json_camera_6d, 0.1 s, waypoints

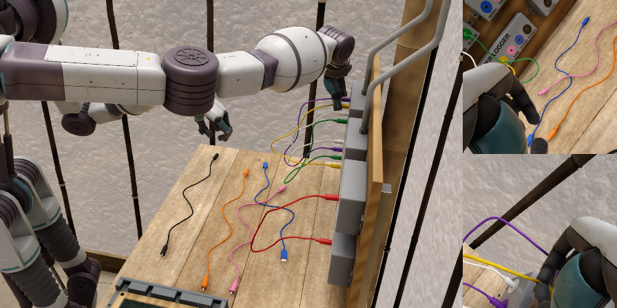R 323 -137 1393, 25 88 41, 22 -46 86, 0, tips 26 47 132, 28 66 135, 9 56 79. L -47 -51 1482, 17 76 63, -83 -23 51, 11, tips 24 -36 133, 26 -80 135, 8 -54 93. Base. Camera 872, 0 -85 -52
{"right": {"position": [0.323, -0.137, 1.393], "rotation": [-0.943, 0.129, 0.307, 0.217, -0.461, 0.860], "gripper": 0.000, "thumb": [0.026, 0.047, 0.132], "index": [0.028, 0.066, 0.135], "middle": [0.009, 0.056, 0.079]}, "left": {"position": [-0.047, -0.051, 1.482], "rotation": [-0.531, 0.605, -0.593, -0.831, -0.233, 0.505], "gripper": 0.011, "thumb": [0.024, -0.036, 0.133], "index": [0.026, -0.080, 0.135], "middle": [0.008, -0.054, 0.093]}, "base": [0.000, 0.000, 0.000]}

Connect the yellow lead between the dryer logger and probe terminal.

{"right": {"position": [0.336, -0.128, 1.387], "rotation": [-0.943, 0.124, 0.310, 0.222, -0.460, 0.860], "gripper": 0.000, "thumb": [0.026, 0.062, 0.124], "index": [0.031, 0.052, 0.126], "middle": [0.009, 0.056, 0.078]}, "left": {"position": [-0.044, -0.050, 1.482], "rotation": [-0.534, 0.604, -0.591, -0.830, -0.240, 0.504], "gripper": 0.011, "thumb": [0.024, -0.036, 0.133], "index": [0.025, -0.081, 0.135], "middle": [0.008, -0.054, 0.093]}, "base": [0.000, 0.000, 0.000]}
